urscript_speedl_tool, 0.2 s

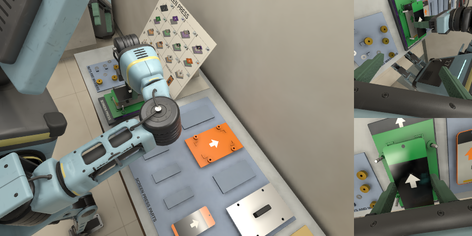R -108 696 580, -1 100 0, 46 0 -89, 67. L -226 561 777, 16 66 -73, -13 -72 -68, 110. Base. Camera 1631, 9 83 55, 99 -10 0

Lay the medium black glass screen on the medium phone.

speedl(in_tool([-0.003, -0.008, 0.102, 0.00, 0.00, 0.00]), a=5) # right
rq_move(102) # right
speedl(in_tool([0.000, 0.000, 0.000, 0.00, 0.00, 0.00]), a=5) # left
rq_move(0) # left
set_base([0.000, 0.000, 0.00])
